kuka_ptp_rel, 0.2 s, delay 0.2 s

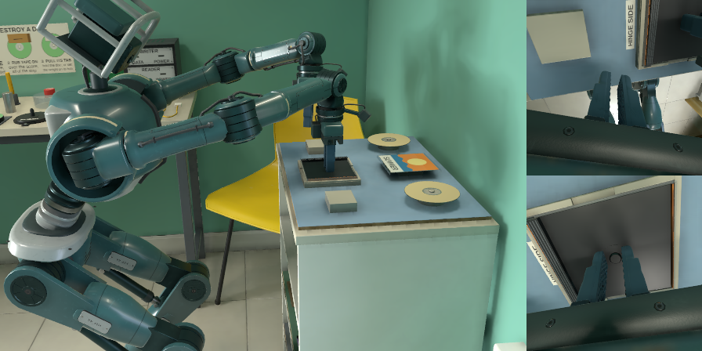R joints 103 -1 -98 46 -74 93 -134, 572 -2 38, -1 1 -100, 1 -100 -1, 19. L joints 103 29 -84 69 -71 101 -152, 535 140 109, -7 -21 -98, -28 -93 22, 10. Torso joints 164. Base. Camera 371 -1278 537, 2 93 -38, 100 -4 -4

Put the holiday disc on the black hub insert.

R: PTP_REL {A1 0.59, A2 5.10, A3 0.64, A4 6.10, A5 -0.46, A6 -4.18, A7 6.85}
R: GRIP(18.8)
